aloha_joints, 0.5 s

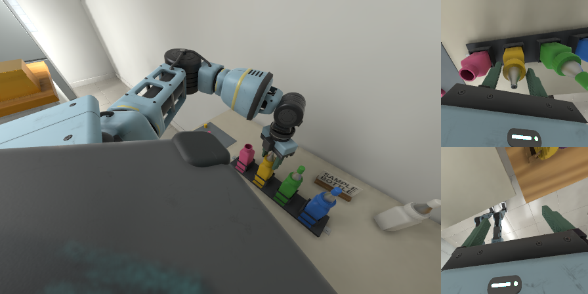R joints 124 80 -87 129 -80 100 -130, 352 -363 251, 0 -1 -100, 0 -100 1, 110. L joints 119 53 -105 112 91 -80 -130, 460 258 141, 0 0 -100, -15 -99 0, 52. Torso joints 446. Base. Head 58 47. Camera 133 69 559, 36 59 -73, 85 -52 0
[2.082, 0.918, -1.833, 1.947, 1.582, -1.394, -2.274, 0.48, 2.158, 1.397, -1.521, 2.256, -1.389, 1.744, -2.267, 1.00, 0.446, 0.000, 0.000, 0.000, 1.020, 0.812]

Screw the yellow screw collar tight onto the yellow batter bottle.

[2.085, 0.911, -1.834, 1.944, 1.584, -1.401, -1.159, 0.48, 2.158, 1.398, -1.521, 2.256, -1.389, 1.744, -2.267, 1.00, 0.446, 0.000, 0.000, 0.000, 1.019, 0.812]
